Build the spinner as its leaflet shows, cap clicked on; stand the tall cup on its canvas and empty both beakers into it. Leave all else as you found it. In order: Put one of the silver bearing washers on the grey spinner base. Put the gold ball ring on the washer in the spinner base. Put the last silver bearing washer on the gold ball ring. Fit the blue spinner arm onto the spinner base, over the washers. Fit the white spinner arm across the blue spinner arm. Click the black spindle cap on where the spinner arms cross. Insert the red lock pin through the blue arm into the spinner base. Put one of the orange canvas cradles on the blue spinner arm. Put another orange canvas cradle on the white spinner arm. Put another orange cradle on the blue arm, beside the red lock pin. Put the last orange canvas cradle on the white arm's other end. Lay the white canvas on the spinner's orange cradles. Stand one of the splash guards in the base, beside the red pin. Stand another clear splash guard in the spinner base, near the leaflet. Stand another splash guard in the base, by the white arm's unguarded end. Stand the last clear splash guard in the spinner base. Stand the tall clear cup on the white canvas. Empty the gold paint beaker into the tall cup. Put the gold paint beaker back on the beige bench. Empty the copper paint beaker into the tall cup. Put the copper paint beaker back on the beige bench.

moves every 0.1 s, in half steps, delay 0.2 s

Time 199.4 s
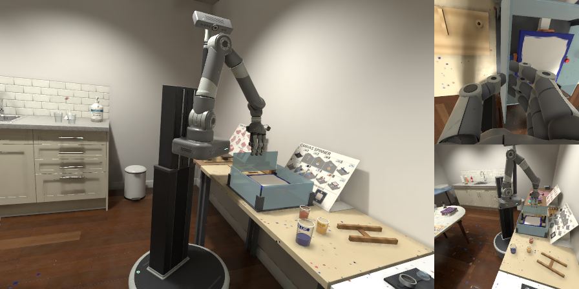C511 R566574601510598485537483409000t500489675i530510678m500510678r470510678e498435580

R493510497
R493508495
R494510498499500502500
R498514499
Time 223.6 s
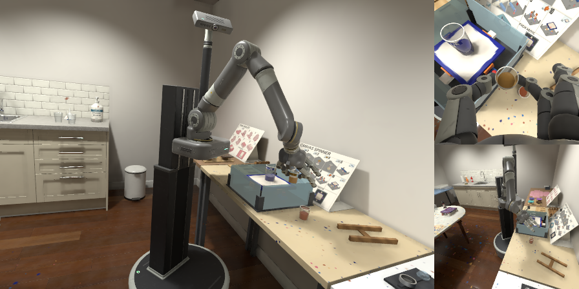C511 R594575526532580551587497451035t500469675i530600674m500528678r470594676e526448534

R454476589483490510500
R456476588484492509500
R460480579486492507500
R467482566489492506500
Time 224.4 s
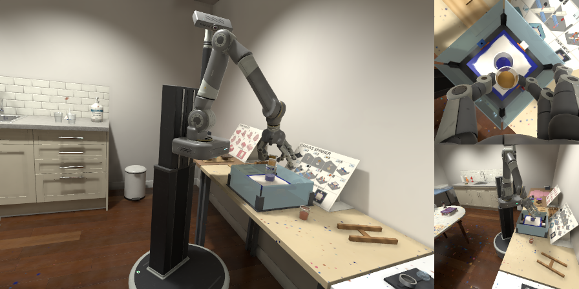C511 R579568554520590538592496461035t500469675i530600674m500528678r470594676e502435558

hold
hold
hold
hold
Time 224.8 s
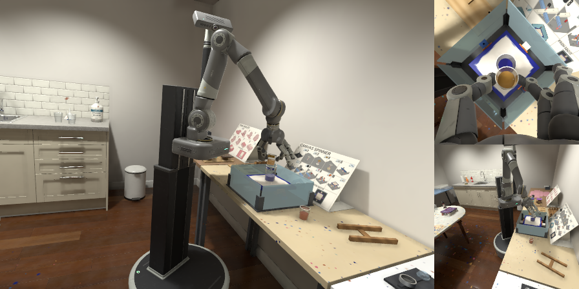C511 R579568555519591538592497461035t500469675i530600674m500528678r470594676e502435558

hold
hold
hold
hold
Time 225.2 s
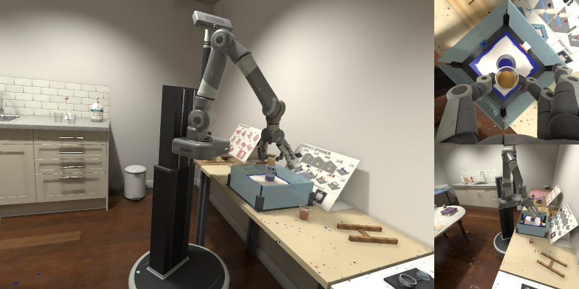C511 R579568555519591538592497461035t500469675i530600674m500528678r470594676e502435558

hold
hold
hold
hold
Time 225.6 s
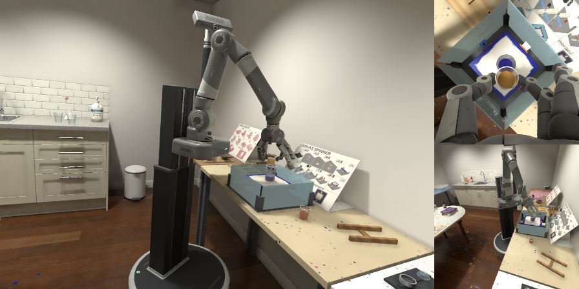C511 R579568555519591538592497461035t500469675i530600674m500528678r470594676e502435558

hold
hold
hold
hold
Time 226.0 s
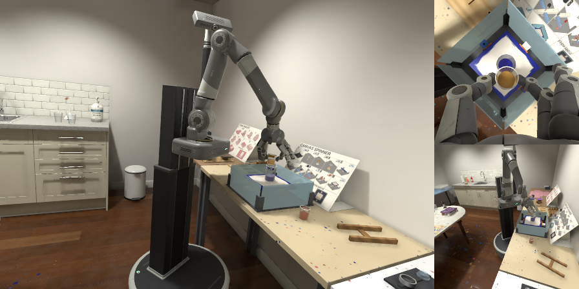C511 R579568555519591538592497461035t500469675i530600674m500528678r470594676e502435558

hold
hold
hold
hold
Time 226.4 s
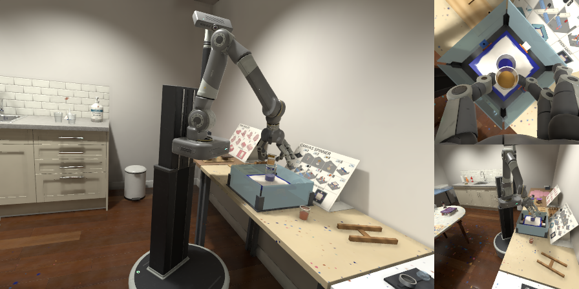C511 R579568555519591538592497461035t500469675i530600674m500528678r470594676e502435558

hold
hold
hold
hold
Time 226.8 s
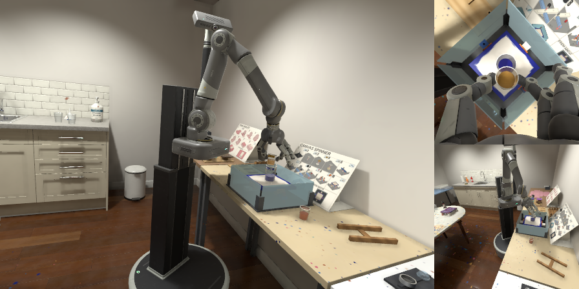C511 R579568555519591538592497461035t500469675i530600674m500528678r470594676e502435558

hold
hold
hold
hold
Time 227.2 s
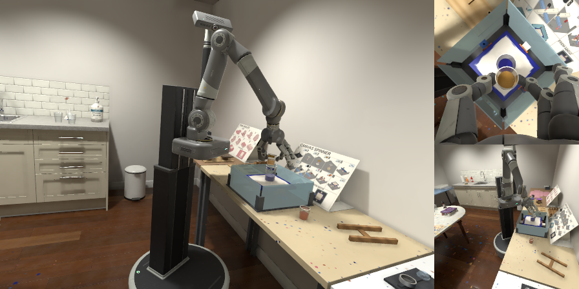C511 R579568555519591538592497461035t500469675i530600674m500528678r470594676e502435558

R499504504487500506500
R500508506473500513500
R503510510467500513500
R505510509467500513500
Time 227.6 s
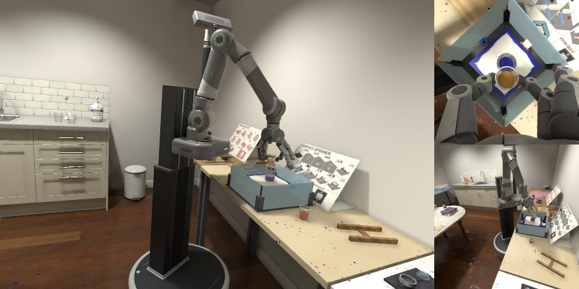C511 R578569555514595529592498462035t500469675i530600674m500528678r470594676e501435560

R504510506467500513500
R503508508467498513500
R503506508466498514500
R503506508466500514500
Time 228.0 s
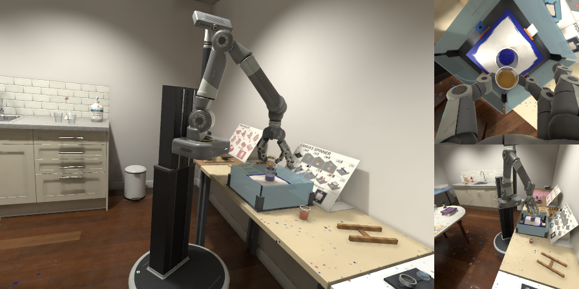C511 R579571557505600505593497462035t500469675i530600674m500528678r470594676e503435563

R505506509467500513500
R503504508467498513500
R503502508466498514500
R503502508466500514500
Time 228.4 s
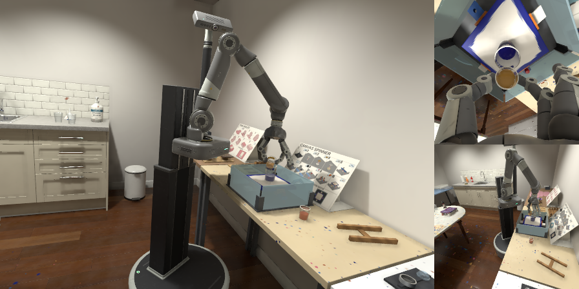C511 R579572558495598481593497463035t500469675i530600674m500528678r470594676e511437566

R503504508466500514500
R503504508467500513500
R503502508467500513500
R503502510466498514500e553532549
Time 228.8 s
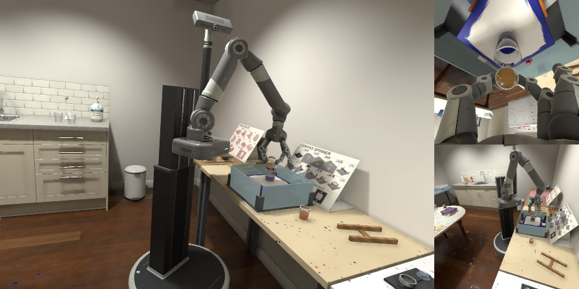C511 R580573559485588455593497464035t500469675i530600674m500528678r470594676e522441572

R504504510466498514500
R504502510467500513500
R504502510467500513500
R503502510466500514500
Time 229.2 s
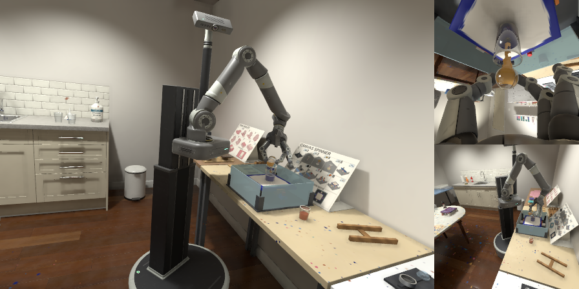C511 R581573560478575437593498464035t500469675i530600674m500528678r470594676e533448583

R504502512466500514500
R504502512467498513500
R504504510469498513500
R504504510468500515500
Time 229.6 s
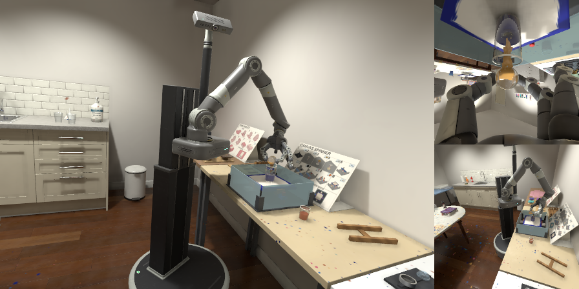C511 R582572562472555421594498465035t500469675i530600674m500528678r470594676e543458594

R504504510468500515500
R503504510471500512500
R500502504483500506500
R500500500
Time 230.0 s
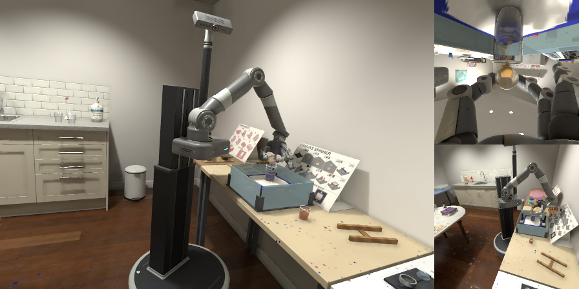C511 R582573565467531411594499465035t500469675i530600674m500528678r470594676e550471606

hold
R498500499499500502500
hold
hold
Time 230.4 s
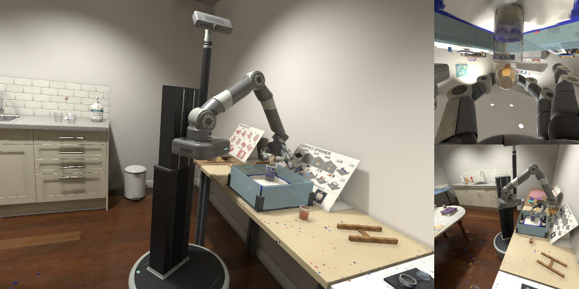C511 R582573565467529410594499465035t500469675i530600674m500528678r470594676e550473607

hold
hold
hold
R500500500
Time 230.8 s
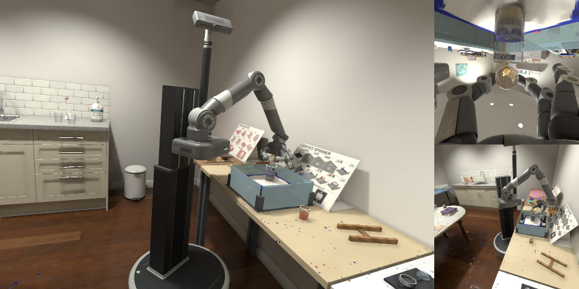C511 R582573565467529410594500465035t500469675i530600674m500528678r470594676e550473608

hold
hold
hold
hold
